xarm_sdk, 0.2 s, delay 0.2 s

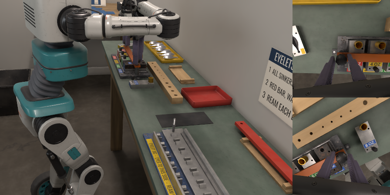R 388 -86 89, 0 0 -100, -82 -57 0, 38. L 485 202 88, 0 0 -100, -16 -99 0, 38. Base. Camera -329 -1246 566, 50 74 -44, 84 -53 6
right.set_servo_cartesian([388.4, -86.3, 88.6, 180.0, -0.3, -55.3])
right.set_gripper_position(255)
left.set_servo_cartesian([485.3, 202.0, 88.3, -179.9, 0.0, -9.0])
left.set_gripper_position(254)
base.move(0.0, 0.0, 0.0)

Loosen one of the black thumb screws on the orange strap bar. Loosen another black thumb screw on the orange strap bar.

right.set_servo_cartesian([388.5, -86.5, 88.4, 180.0, -0.2, -110.4])
left.set_servo_cartesian([484.7, 201.9, 88.2, -179.8, 0.1, -63.2])
